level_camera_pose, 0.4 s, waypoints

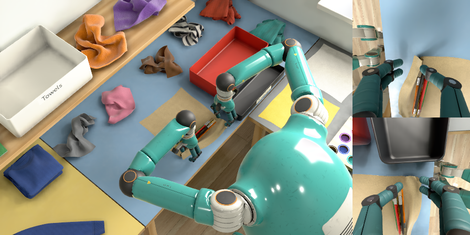R 137 1578 1086, 1 100 -2, 76 -2 -65, 34, tips 0 -26 145, 12 25 147, -12 25 147. L -15 1578 923, 1 100 0, -76 1 65, 35, tips 0 27 145, 12 -25 146, -12 -25 146. Base. Camera 1614, -3 82 57, 100 4 0
R534895522501600498576498435034t500500500i500500500m500500500 L496895481501600500424501565035t500500500i500500500m500500500 B500500500

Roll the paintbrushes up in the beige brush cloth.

R533894523503600497576496435034 L494895482502600498424503565034
